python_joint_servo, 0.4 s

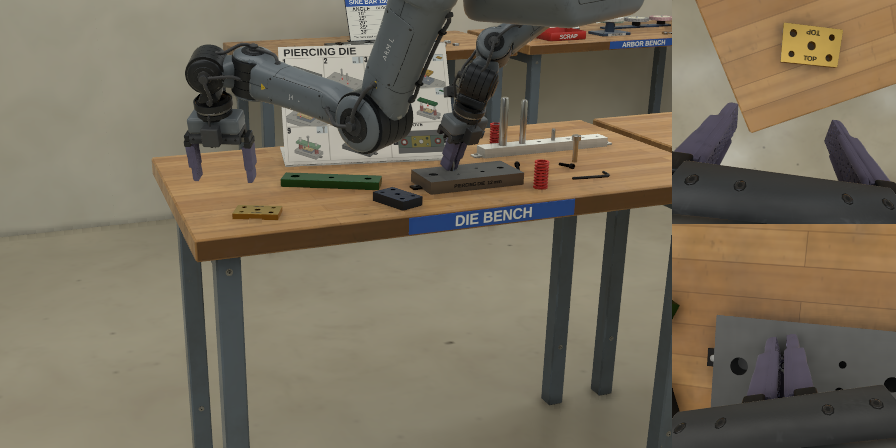R joints 45 68 -88 107 -33 -42 -54, 414 -371 45, 38 -10 -92, -29 -96 -1, 9. L joints 22 -8 -2 82 41 -98 83, 561 175 117, 11 -22 -97, -88 -48 1, 94. Torso joints 611. Base. Camera -628 1274 566, 61 -73 -32, -77 -64 -1
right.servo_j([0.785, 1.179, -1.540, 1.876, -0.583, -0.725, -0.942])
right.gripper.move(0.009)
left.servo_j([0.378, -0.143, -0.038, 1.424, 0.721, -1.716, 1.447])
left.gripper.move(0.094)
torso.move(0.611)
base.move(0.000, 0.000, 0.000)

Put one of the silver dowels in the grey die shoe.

right.servo_j([0.782, 1.169, -1.542, 1.862, -0.591, -0.725, -0.941])
right.gripper.move(0.000)
left.servo_j([0.376, -0.138, -0.043, 1.432, 0.723, -1.725, 1.450])
torso.move(0.609)
